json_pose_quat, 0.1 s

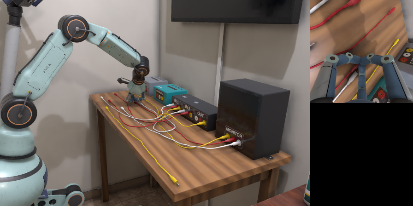R 525 182 19, 3 56 -83, 89 36 28, 0, tips 0 -11 132, 4 1 130, -6 6 131. Base. Camera 45 -1046 436, 42 85 -31, 90 -44 1
{"arm": {"position": [0.525, 0.182, 0.019], "rotation": [0.139, -0.506, -0.812, -0.257], "gripper": 0.000, "thumb": [0.000, -0.011, 0.132], "index": [0.004, 0.001, 0.130], "middle": [-0.006, 0.006, 0.131]}, "base": [0.000, 0.000, 0.000]}

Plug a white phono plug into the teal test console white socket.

{"arm": {"position": [0.513, 0.171, 0.017], "rotation": [0.132, -0.538, -0.791, -0.260], "thumb": [0.000, -0.010, 0.133], "index": [0.005, 0.003, 0.133], "middle": [-0.007, 0.004, 0.133]}}
